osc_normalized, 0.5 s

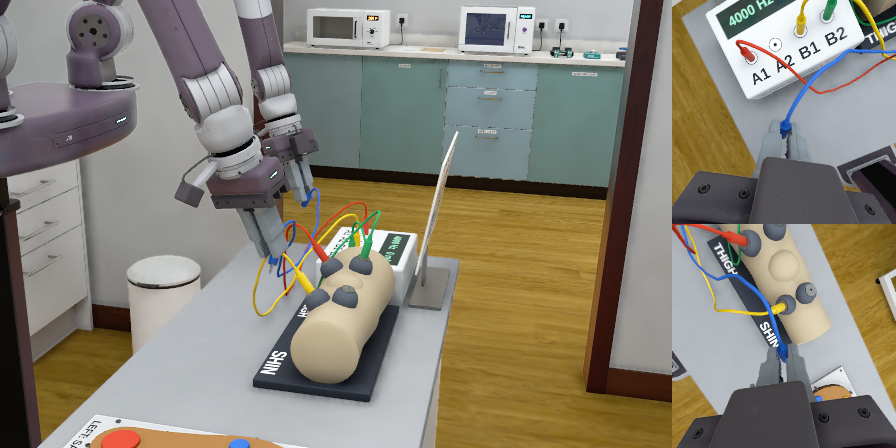R 507 -207 980, 27 23 -93, 92 -33 19, 11. L 440 244 926, 32 -9 -94, -60 -79 -13, 11. Base. Camera 781 -1132 1323, -19 93 -31, 98 20 2

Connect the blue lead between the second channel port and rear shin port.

[0.400, 0.186, 0.045, 0.397, -0.014, -0.394, 1.00, 0.387, -0.128, 0.081, -0.311, -0.359, 0.248, 1.00, 0.000, 0.000, 0.000]
